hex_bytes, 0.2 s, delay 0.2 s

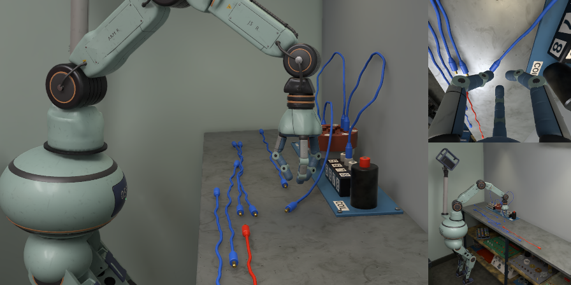R 170 353 1030, -6 99 -12, 88 0 -47, 25, tips 0 -21 147, 18 10 146, -18 10 147. Base. Camera 432, -1 25 97, 100 5 0

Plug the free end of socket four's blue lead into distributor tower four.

8537E99038187FF8A1D1E800800800800800800800800800800800800
